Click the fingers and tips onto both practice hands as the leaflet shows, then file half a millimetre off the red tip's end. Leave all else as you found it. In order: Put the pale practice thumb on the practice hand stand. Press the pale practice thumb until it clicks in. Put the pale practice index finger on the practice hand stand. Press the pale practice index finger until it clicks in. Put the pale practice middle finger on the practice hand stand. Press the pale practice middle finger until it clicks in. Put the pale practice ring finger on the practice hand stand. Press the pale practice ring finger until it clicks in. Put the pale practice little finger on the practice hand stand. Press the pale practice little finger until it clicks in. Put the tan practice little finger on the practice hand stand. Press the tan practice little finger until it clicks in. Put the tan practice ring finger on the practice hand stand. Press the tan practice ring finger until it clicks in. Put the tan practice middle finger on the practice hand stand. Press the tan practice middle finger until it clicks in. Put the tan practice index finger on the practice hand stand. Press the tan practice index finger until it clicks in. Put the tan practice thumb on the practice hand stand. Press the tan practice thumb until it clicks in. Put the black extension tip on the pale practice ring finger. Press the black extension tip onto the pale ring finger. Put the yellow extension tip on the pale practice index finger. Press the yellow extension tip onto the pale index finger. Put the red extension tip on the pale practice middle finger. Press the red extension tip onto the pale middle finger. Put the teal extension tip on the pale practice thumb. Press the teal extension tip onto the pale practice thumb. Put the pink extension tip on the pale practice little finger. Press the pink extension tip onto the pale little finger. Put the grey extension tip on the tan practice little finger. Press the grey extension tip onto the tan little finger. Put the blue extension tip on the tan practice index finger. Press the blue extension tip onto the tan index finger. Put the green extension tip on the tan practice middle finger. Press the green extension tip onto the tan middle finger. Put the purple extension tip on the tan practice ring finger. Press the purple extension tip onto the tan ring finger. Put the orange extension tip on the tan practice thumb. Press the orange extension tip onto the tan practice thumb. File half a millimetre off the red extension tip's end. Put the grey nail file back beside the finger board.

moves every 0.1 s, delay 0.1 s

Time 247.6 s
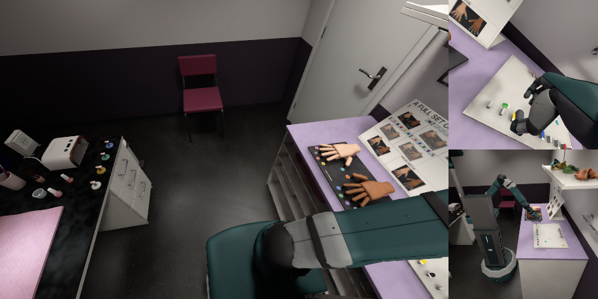C552 R680677276500600500600500502019t517524606i517571608m506544574e594558271 E491552

hold
R500500499 B496500501
B483500502
B468500502
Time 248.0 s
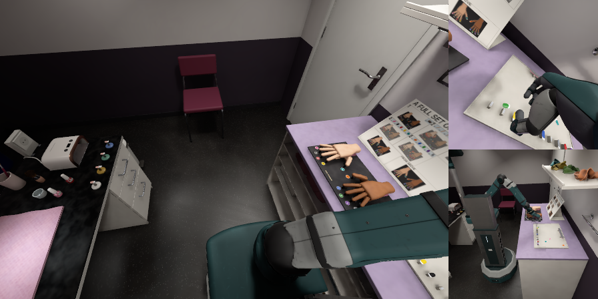C552 R680677275500600499600500502019t517524606i517571608m506544574e594558268 E491552

R501500497 B460500502
B461500502
R500500502500500500500 B472500502
B487500502
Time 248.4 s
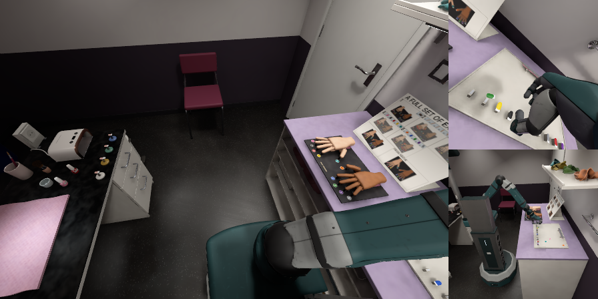C552 R680677276500600500600500502019t517524606i517571608m506544574e594558270 E491552

hold
hold
hold
hold
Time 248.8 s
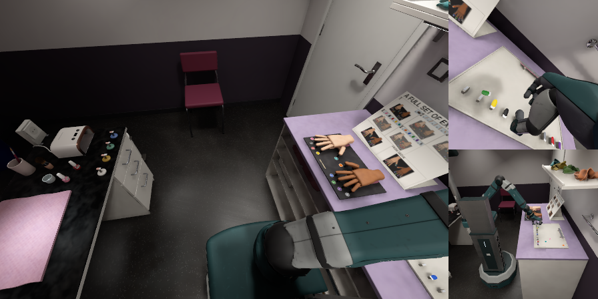C552 R680677276500600500600500502019t517524606i517571608m506544574e594558270 E491552

hold
R500501500
R500506499498498500500
R500513497497496500500
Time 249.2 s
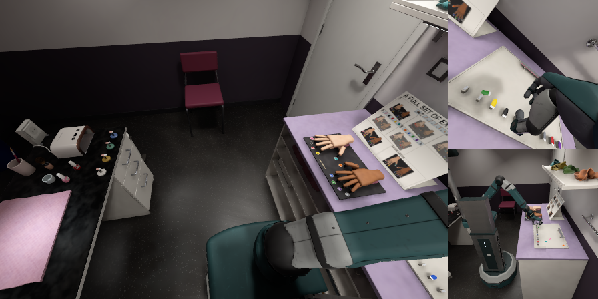C552 R680677276500600500600500502019t517524606i517571608m506544574e594558271 E491552

R500521496495494499500
R500525495493492499500
R500521495494493499500
R500513497496496500500
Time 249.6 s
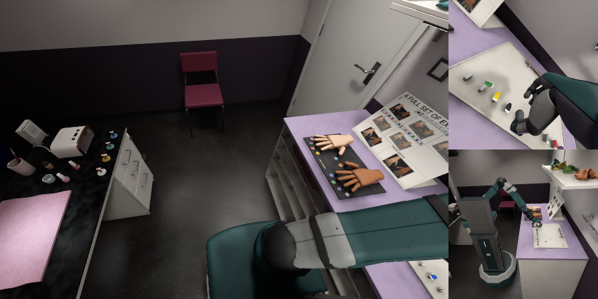C552 R680685274501600493599500511019t517524606i517571608m506544574e598562270 E491552

R500506499498498500500
hold
hold
R499500500
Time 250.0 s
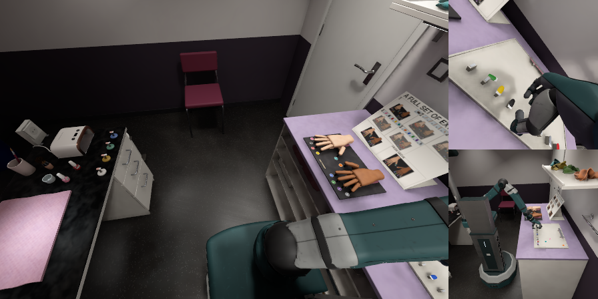C552 R680689273501599489599500515019t517524606i517571608m506544574e600565270 E491552

hold
hold
hold
R500504502501501500500
R500508504502502500500
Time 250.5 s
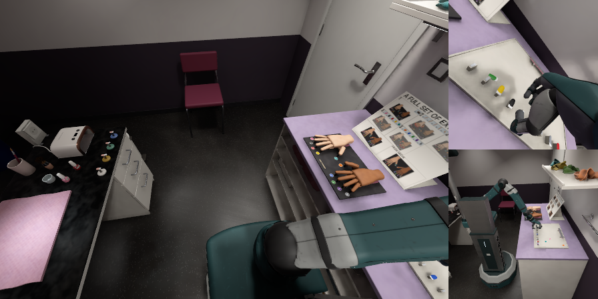C552 R680689273501599490599500515019t517524606i517571608m506544574e601565270 E491552

R499511506502502500500
R499512506502501500500
R499510504501501500500
R500506501
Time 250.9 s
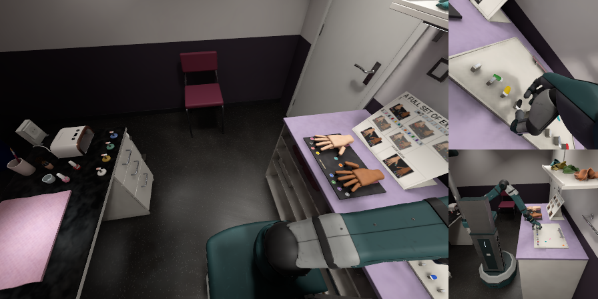C552 R680694275501600492599500512019t517524606i517571608m506544574e603568271 E491552

R500503500
hold
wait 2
Rt501505500i501495500
hold
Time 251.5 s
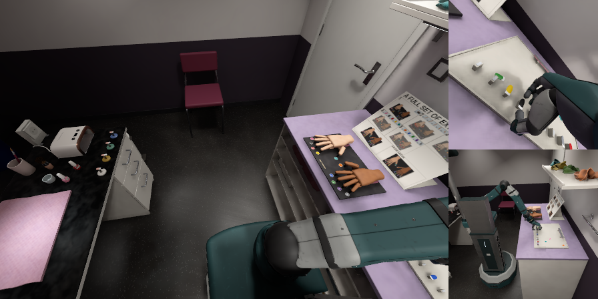C552 R680695275501600492599500512019t517524606i517571608m506544574e603568271 E491552

Ri501495500
Ri500495500
Rt500501500i500495500
Rt500502500i500495500
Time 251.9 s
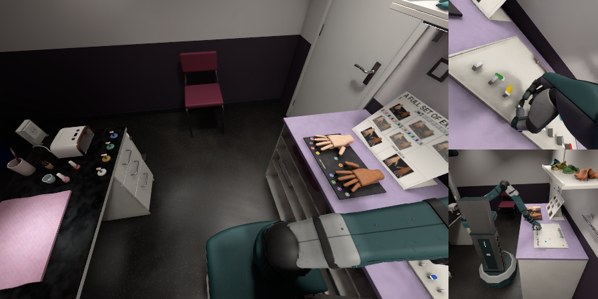C552 R680695275501600492599500512011t517528606i518565608m506544574e603568271 E491552

Rt500499499i500499499m500500499
Rm500500498
Rt500501499i500498499m500500497
Rt500503500m500500497
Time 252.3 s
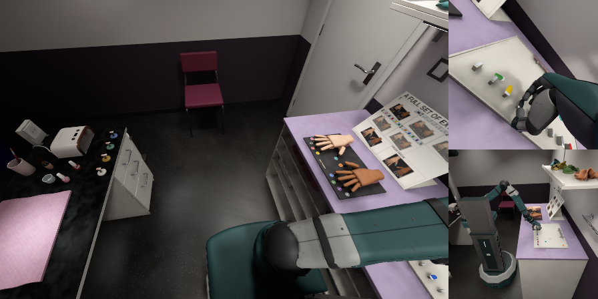C552 R680695275501600492599500512011t517527606i518563608m506544573e603568271 E491552

Rt500502500i500497500
hold
Rm500500499
hold
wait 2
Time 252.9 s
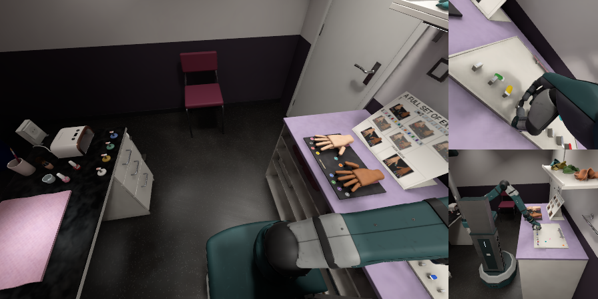C552 R680695275501600492599500512010t517529606i518563608m506544569e603568271 E491552

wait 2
R500498500
R500494500
R497488500
R492484500501501500500
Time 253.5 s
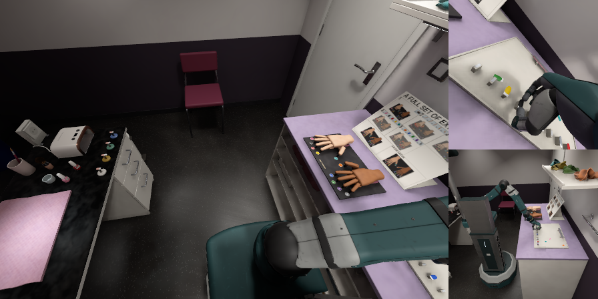C552 R679692275501600492599500512009t517529606i518562608m506544569e601566271 E491552

R478481499503504500500
R463480498505507500500
R452479497506509499500
R448479496507510499500
